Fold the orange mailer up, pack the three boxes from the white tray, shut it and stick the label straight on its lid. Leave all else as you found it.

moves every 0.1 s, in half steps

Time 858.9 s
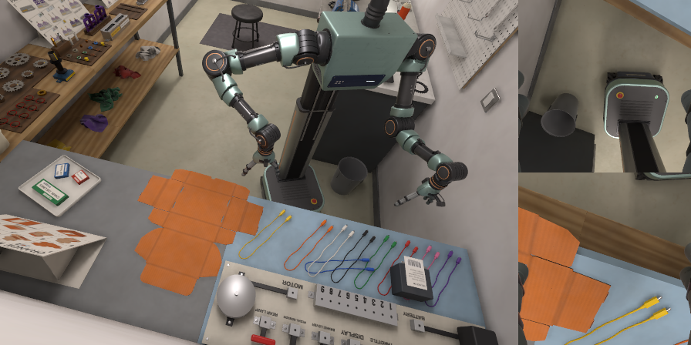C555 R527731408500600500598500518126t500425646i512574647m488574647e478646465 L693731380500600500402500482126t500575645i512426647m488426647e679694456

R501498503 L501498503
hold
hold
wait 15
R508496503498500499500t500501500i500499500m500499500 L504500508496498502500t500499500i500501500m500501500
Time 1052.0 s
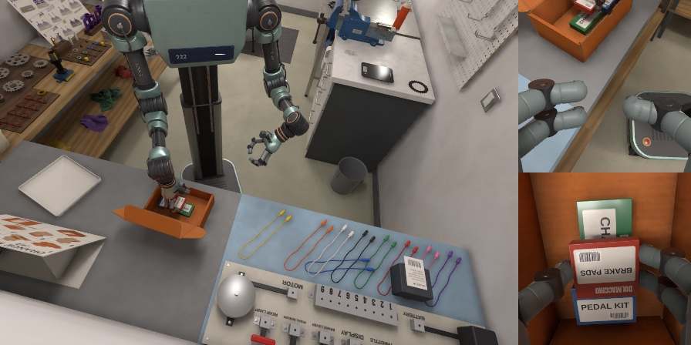C555 R442749376510599498472501404050t500467645i512534647m488534646e413688453 L513709410429567477472503596026t500522629i512479631m488479631e539687500

R499534502
R499520502
R499510502t500512498i500489498m500491499
R499504502t500504500i500496500m500497500
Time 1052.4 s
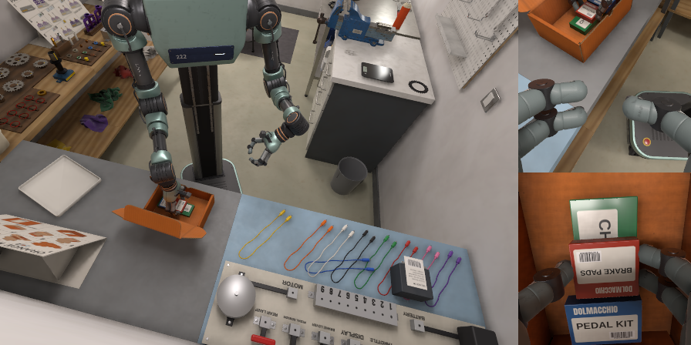C555 R442754376510599497472500404050t500467645i512534647m488534646e413688453 L513709410429567477472503596026t500522629i512479631m488479631e539687500

Rt500499500i500501500m500501500
Rt500498500i500502500m500502500
Rt500497500i500504500m500504500
Rt500496500i500504500m500504500
Rt500494500i500505500m500505500
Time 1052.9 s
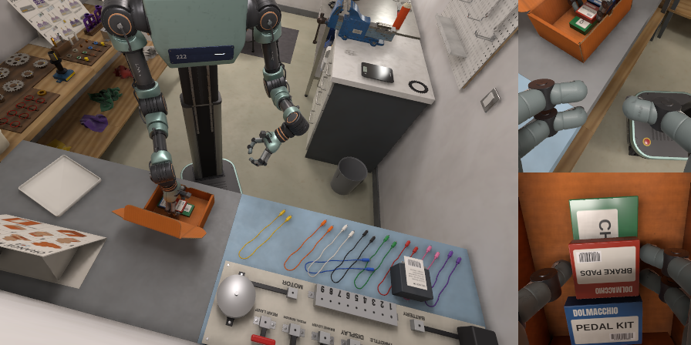C555 R442755376510599497472500404056t500464645i512537647m488537646e413688453 L513709410429567477472503596026t500522629i512479631m488479631e539687500

Ri500503500m500502500
Rt500497500m500501500
hold
hold
hold
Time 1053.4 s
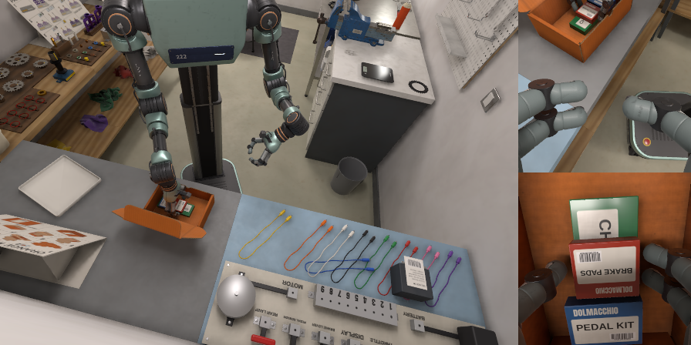C555 R442755376510599497472500404064t500459645i512540647m488540646e413688453 L513709410429567477472503596026t500522629i512479631m488479631e539687500

R499466502
R496434502
R488414504
R478414511
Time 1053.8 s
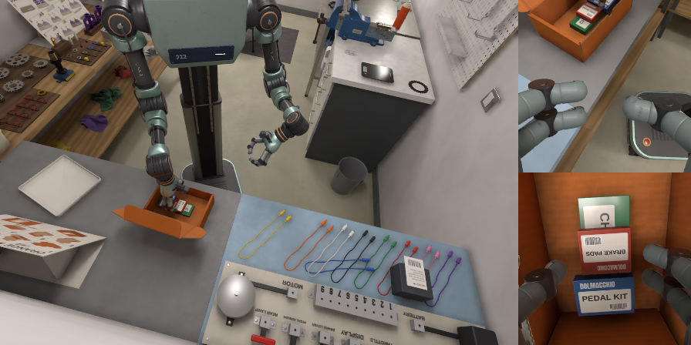C555 R440742376510599496472499404064t500459645i512540647m488540646e413688455 L513709410429566477472503596026t500522629i512479631m488479631e539687500

R472414534
R471428553
R481454545
R491482520
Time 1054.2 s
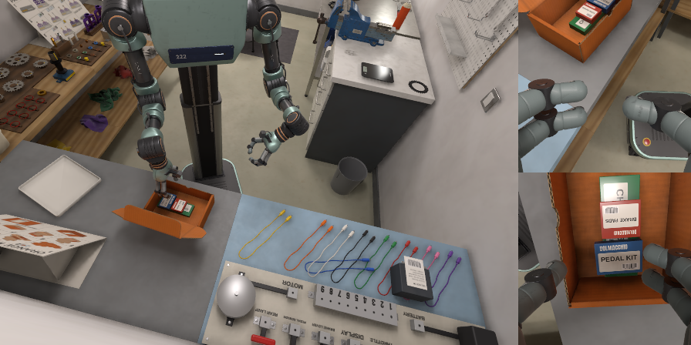C555 R436730384510599496472499404064t500459645i512540647m488540646e410689461 L513709411429567477472503596026t500522629i512479631m488479631e539687500

hold
hold
hold
hold
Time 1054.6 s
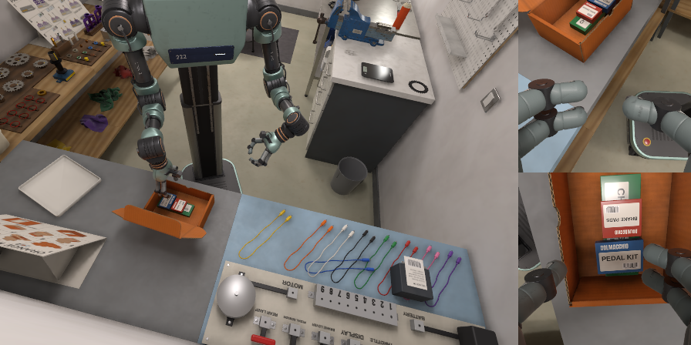C555 R436730384510599497472500404064t500459645i512540647m488540646e410689461 L513709410429567477472503596026t500522629i512479631m488479631e539687500

Rt500498501i500502501m500502501
R499498504t500490502i500510502m500510502
Rt500480503i500522502m500517502
Rt500471500i500525500m500528500
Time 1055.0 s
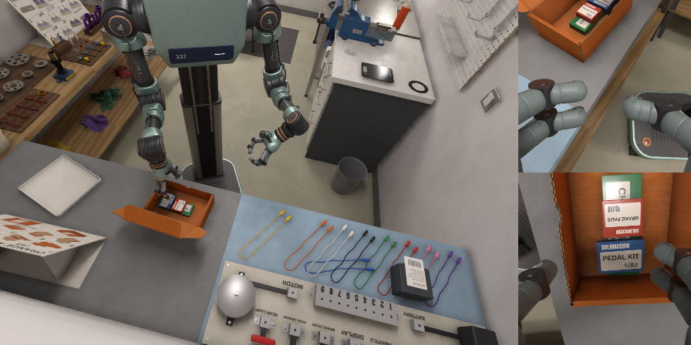C555 R436730384510599497472500404090t500446648i512554649m488552649e410689461 L513709410429567477472503596026t500522629i512479631m488479631e539687500

Ri500524498m500522499
Ri500516497m500518498
Rt500492498
hold
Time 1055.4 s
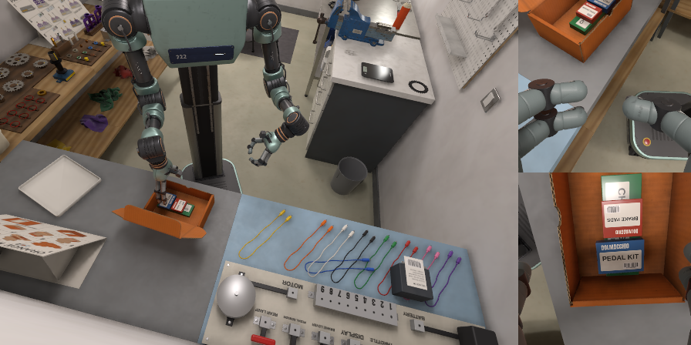C555 R436730384510599497472500404126t500427646i512573647m488573647e410689461 L513709410429567477472503596026t500522629i512479631m488479631e539687500

Rt500498499i500501500
R501502503505494489500t500509500i500491500m500492500 L511508505509496501500t500501500i500499500m500499500
R505510506516484470500t500512500i500487500m500488500 L535526509526488501500
R504508508525478457500t500511500 L553538512538482502500
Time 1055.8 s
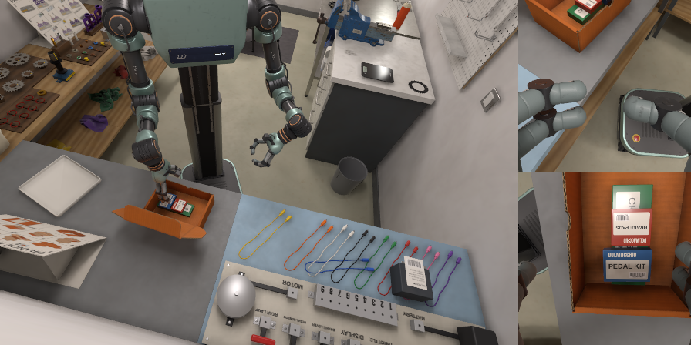C555 R437731385518598502477506403117t500432646i512566647m488567647e404689458 L516712411429568480469496595027t500523629i512479631m488478631e541686500

R496496509530480450500t500509499i500489499m500490499 L559540514542480500500
R487478508529486447500t500507500i500488500m500490500 L559538514542480500500
R475458507530492446500t500506500i500488500m500489500 L561534518542478500500
R471446504529496447500t500506500i500487500m500488500 L557530520537478499500
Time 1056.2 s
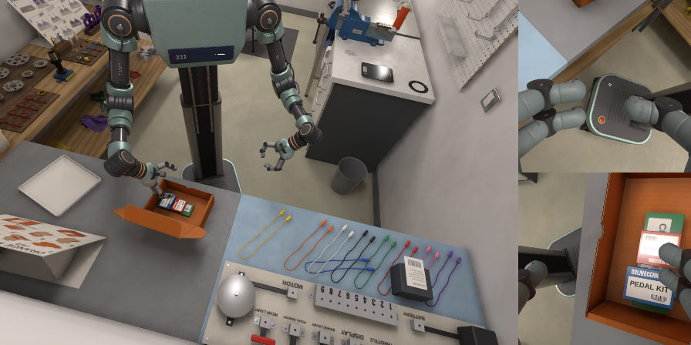C555 R436727386549584524494531405095t500442646i512552647m488555647e383685448 L529720414431572490456469584028t500523629i512478631m488478631e548683496

R478460500518498466500t500507500i500488495m500489499 L536516515523486499500
Rt500507500i500488491m500489495
R501496503502500497500t500508500i500487485m500488489
Rt500508498i500489488m500487485
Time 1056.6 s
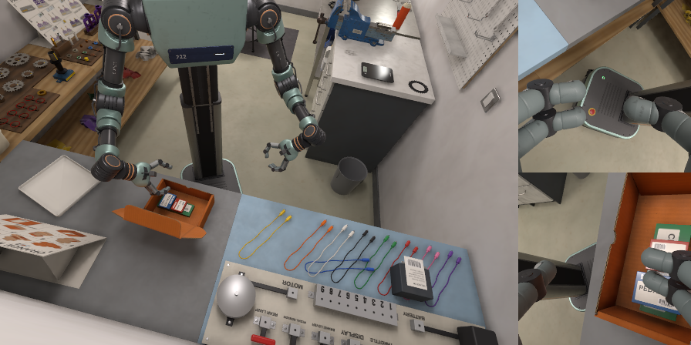C555 R433722387561573531500539408068t500451646i512534635m488538640e376682445 L534722416432573494450461577028t500523629i512478631m488478631e551682496

Rt500509494i500489492m500489488
Rt500509491i500490497m500490493
Rt500510488i500494499m500490498 B501500498
Rt500512489i500495500m500495500 B504502490
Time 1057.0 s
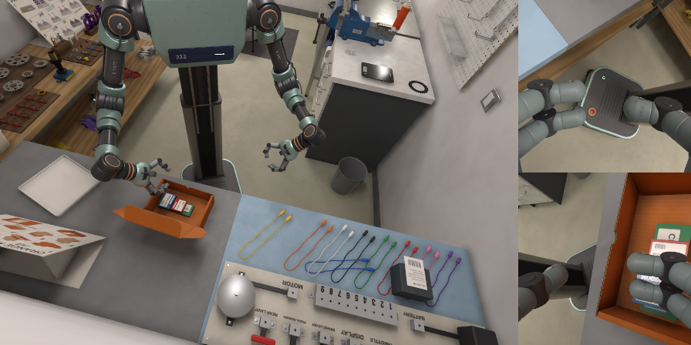C555 R433722387561573531500539408047t500462637i512524630m488527631e376682445 L533722415432573494450461578028t500523629i512478631m488478631e551682496

Rt500510492m500495500 B508505476
Rt500508496 L501500498 B513508462
Rt500506499 B518510449
Rt500505500 B522512438
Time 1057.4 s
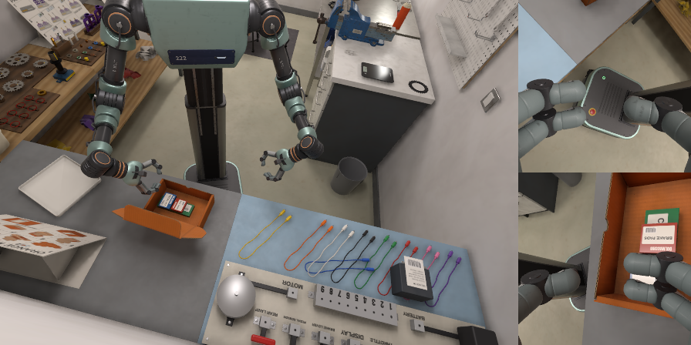C555 R425722385564573523489539409031t500473630i512522631m488522631e375682449 L528722402432573502460461583028t500523629i512478631m488478631e554682482

Rt500505500 B525513429
Rt500506498i500498499m500498499 B526513425
Rt500500499i500499500m500499500 B527513422
Rt500499500i500501500m500501500 B527514422
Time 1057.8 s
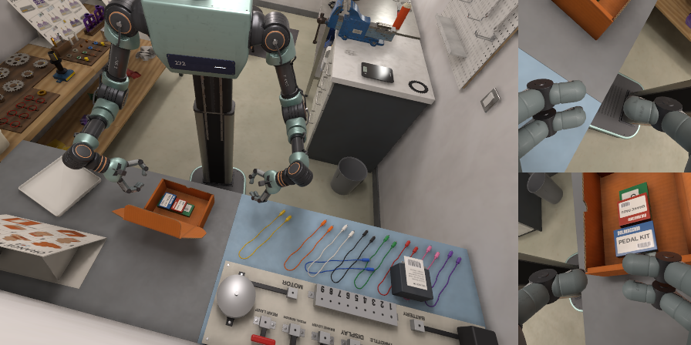C555 R409722385568573509469539413026t500478628i512521630m488521630e374682458 L514722379434573516479461590028t500523629i512478631m488478631e556682453

Rt500499501i500501500m500501500 B526514424
Rt500500501 B524512432
R501498503 B521511441
B516509453
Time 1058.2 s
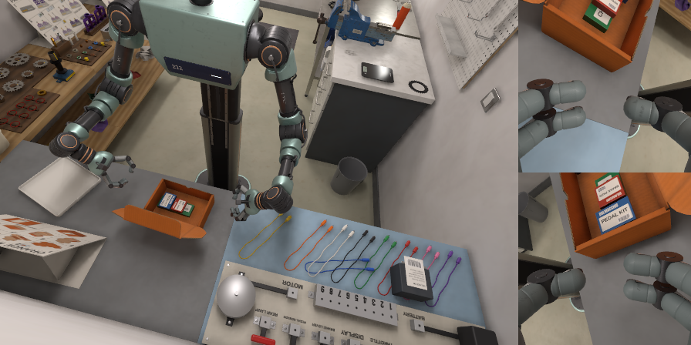C555 R398722387568573498455539420028t500477629i512522630m488522630e375682466 L499722363438573528494461592028t500523629i512478631m488478631e553682425

B511506466
B507503480
hold
hold
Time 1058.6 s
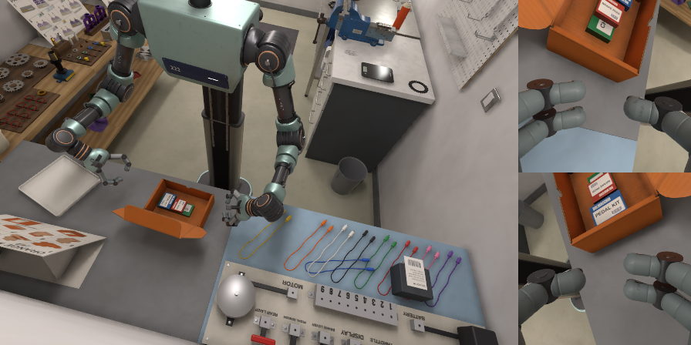C555 R393722389568573493450539423028t500477630i512522630m488522630e376682470 L493722358440573532501461592028t500523629i512478631m488478631e551682417

hold
hold
hold
R485504448 L488496450502494494500
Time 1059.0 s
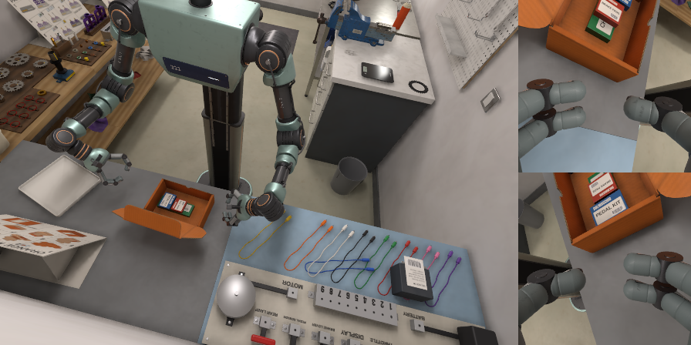C555 R393722388568573493450539423028t500477630i512522630m488522630e376682469 L493722358440573531500461592028t500523629i512478631m488478631e551682417

R468506398 L475492405501486488500
R463504367502502501500 L462488379502484487500
R467500365 L456488380502486487500
R488486373 L443480395
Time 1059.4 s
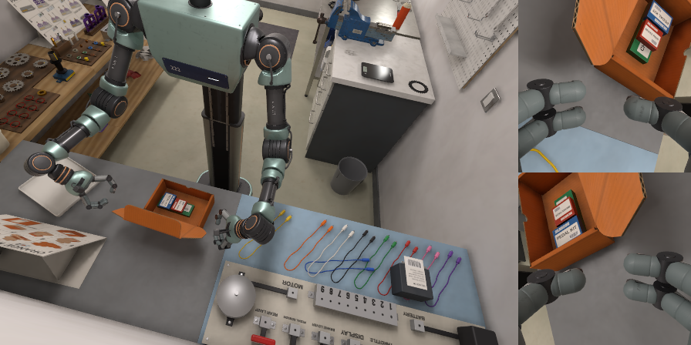C555 R386724365568573493450540424028t500477630i512522630m488522630e378678442 L486721336443577527489459591028t500523629i512478631m488478631e536679399

R512474387 L433476417
R537490436 L438496467
R552516487t500505500i500496500m500496500 L452522513498498499500t500495500i500504500m500504500
R554532517m500495500 L464536538i500505500m500505500
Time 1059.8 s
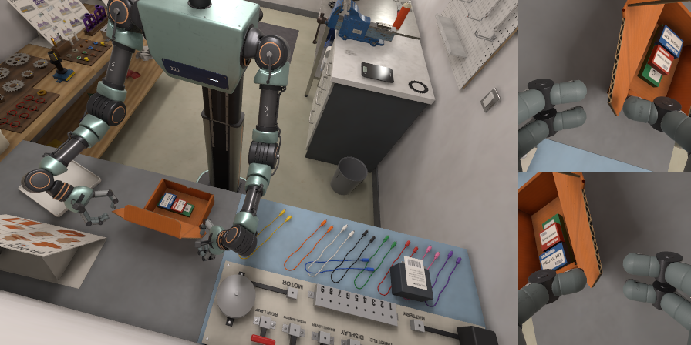C555 R392723349568573494450540424027t500478630i512522630m488522630e383672427 L473721327444578527487459590027t500523629i512479631m488478631e524675390

R545524519t500505500i500495500 L471528536t500495500i500505500m500505500
R528516512t500503500i500495500m500495500 L481520521t500497500i500505500m500505500
Rt500502500i500496500m500495500 Lt500498500i500505500m500505500
Rt500502500i500496500 Lt500498500i500505500m500505500
